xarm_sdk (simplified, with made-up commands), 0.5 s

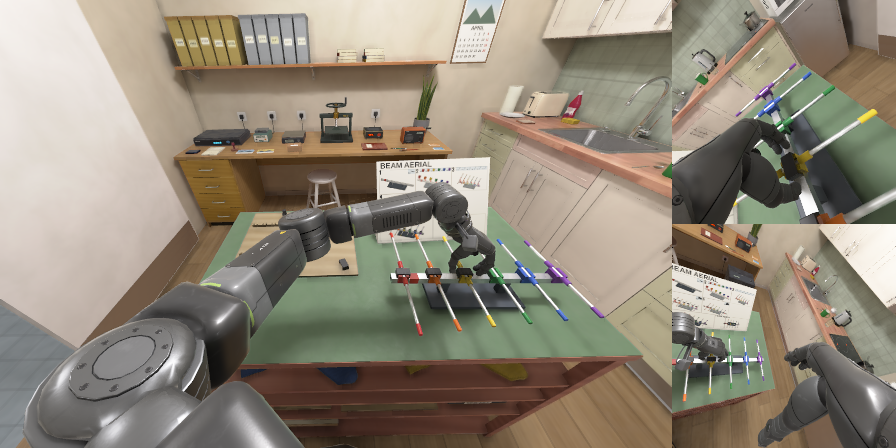R 445 -131 519, 0 0 -100, 100 0 0, 96, tips 15 -12 123, 21 106 124, 4 106 125, -13 107 122, -28 104 102. L 587 36 104, 0 0 -100, -60 80 0, 49, tips 15 -15 125, 24 -78 126, 6 -78 125, -10 -40 64, -21 -39 59. Base. Head 38 36. Camera 76 54 556, 62 50 -61, 62 -79 -2
right.set_servo_cartesian([444.7, -131.1, 519.3, 179.9, 0.0, 90.1])
right.set_gripper_position(850)
right.move_thumb(15.0, -12.0, 123.1)
right.move_index(21.1, 105.6, 124.2)
right.move_middle(3.9, 106.3, 125.3)
right.move_ring(-12.5, 106.7, 121.6)
right.move_little(-28.2, 104.4, 102.2)
left.set_servo_cartesian([586.6, 35.9, 103.9, 179.8, 0.1, -142.9])
left.set_gripper_position(432)
left.move_thumb(15.0, -14.6, 124.6)
left.move_index(23.7, -78.5, 125.5)
left.move_middle(6.4, -78.4, 125.1)
left.move_ring(-9.9, -40.4, 64.2)
left.move_little(-21.2, -38.7, 58.8)
base.move(0.0, 0.0, 0.0)
head.move(38.1, 36.1)

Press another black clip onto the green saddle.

right.set_servo_cartesian([444.5, -131.1, 519.3, 179.9, 0.1, 90.1])
left.set_servo_cartesian([580.8, 113.7, 141.8, 179.9, 0.2, -132.4])
left.set_gripper_position(430)
left.move_thumb(15.1, -14.7, 124.7)
left.move_index(23.7, -78.4, 125.6)
left.move_middle(6.4, -78.2, 125.1)
left.move_ring(-9.9, -40.4, 66.2)
left.move_little(-20.8, -38.7, 59.2)
base.move(0.1, -0.1, 0.0)
